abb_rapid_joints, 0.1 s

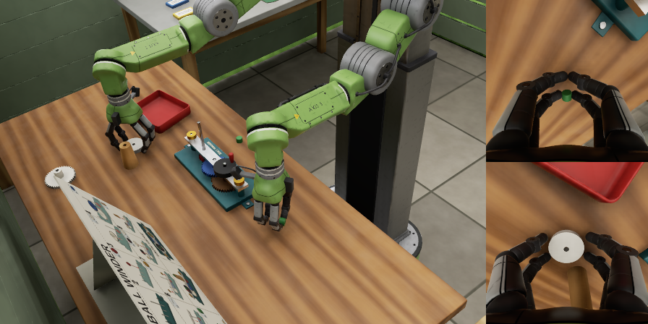R joints 6 18 37 34 146 107 10, 593 -252 865, 0 0 -100, -64 77 0, 57, tips 19 -37 146, 18 36 146, -18 36 147, -18 -36 147. L joints 7 -21 64 54 41 -120 67, 468 240 885, 0 -1 -100, -84 -54 0, 0, tips 18 9 144, 18 -7 143, -18 -15 146, -18 14 146. Torso joints 803. Base. Camera 907 908 1780, -37 -65 -67, -82 57 -10
T_ROB_R: MoveAbsJ [6.1,18.0,36.8,33.7,145.9,107.2,10.0], vmax, fine, tool0;
T_ROB_R: g_MoveTo 57.0;
T_ROB_R: Set_thumb [18.8,-36.5,146.0];
T_ROB_R: Set_index [18.4,36.5,146.0];
T_ROB_R: Set_middle [-18.4,36.5,146.7];
T_ROB_R: Set_ring [-18.4,-36.4,146.6];
T_ROB_L: MoveAbsJ [6.6,-21.2,64.3,54.3,41.3,-119.8,66.9], vmax, fine, tool0;
T_ROB_L: g_MoveTo 0.0;
T_ROB_L: Set_thumb [18.1,8.7,143.8];
T_ROB_L: Set_index [18.4,-6.7,143.1];
T_ROB_L: Set_middle [-18.4,-14.5,146.3];
T_ROB_L: Set_ring [-18.4,14.5,146.3];
Set_torso [803.1];
Set_base [0.0,0.0,0.0];

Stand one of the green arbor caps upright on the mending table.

T_ROB_R: MoveAbsJ [6.1,18.0,36.7,33.7,146.0,107.1,10.1], vmax, fine, tool0;
T_ROB_R: g_MoveTo 57.7;
T_ROB_R: Set_thumb [18.8,-36.7,146.1];
T_ROB_R: Set_index [18.4,36.5,147.0];
T_ROB_R: Set_middle [-18.4,36.6,146.9];
T_ROB_R: Set_ring [-18.4,-36.2,146.8];
T_ROB_L: MoveAbsJ [9.0,-22.4,64.1,55.9,44.6,-118.4,61.2], vmax, fine, tool0;
T_ROB_L: Set_thumb [18.1,8.8,144.3];
T_ROB_L: Set_index [18.4,-6.9,143.1];
T_ROB_L: Set_middle [-18.4,-5.5,143.3];
T_ROB_L: Set_ring [-18.4,5.3,143.1];
Set_base [0.1,0.0,0.0];
